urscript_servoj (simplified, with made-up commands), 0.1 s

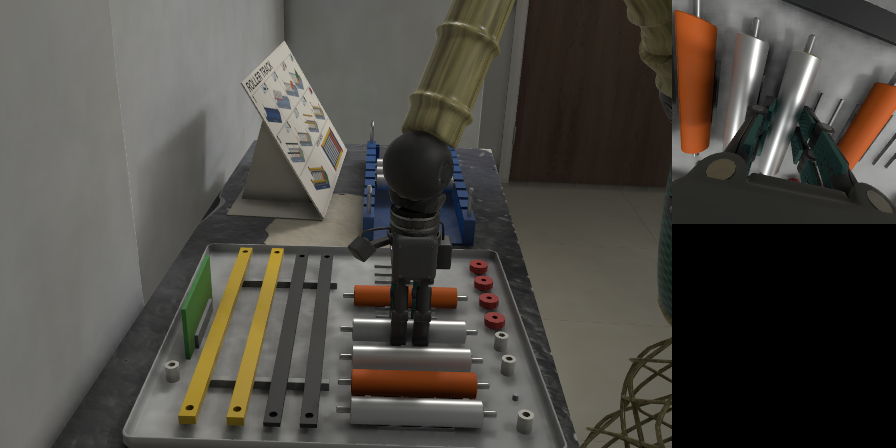R joints 142 -13 33 108 -19 -35 52, 607 135 799, 0 -1 -100, -5 -100 1, 31. Torso joints 479. Base. Camera 720 989 1335, -1 -91 -41, -100 1 1
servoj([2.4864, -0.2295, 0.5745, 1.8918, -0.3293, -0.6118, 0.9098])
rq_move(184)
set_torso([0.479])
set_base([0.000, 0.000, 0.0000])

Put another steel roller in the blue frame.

servoj([2.5285, -0.2021, 0.5928, 1.8936, -0.3165, -0.6604, 0.8976])
rq_move(255)
set_base([0.000, 0.000, -0.0001])
